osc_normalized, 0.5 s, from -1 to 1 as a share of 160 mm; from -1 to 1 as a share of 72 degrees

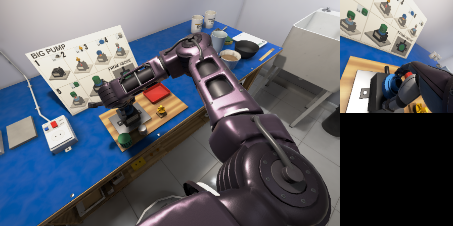R 538 -128 95, -1 1 -100, 83 -55 -1, 66, tips 13 0 105, 20 79 105, 6 79 105, -8 34 56, -17 33 50. Base. Camera 111 -47 582, 48 -36 -80, -60 -80 0

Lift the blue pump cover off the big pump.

[0.002, 0.001, 0.008, -0.003, -0.003, -0.552, -0.65, 0.000, 0.000, 0.000, 0.000, 0.000, 0.000, 0.000, 0.000, 0.000, 0.000, 0.000, 0.000, 0.000, 0.000, 0.000, 0.000, 0.000, 0.000]
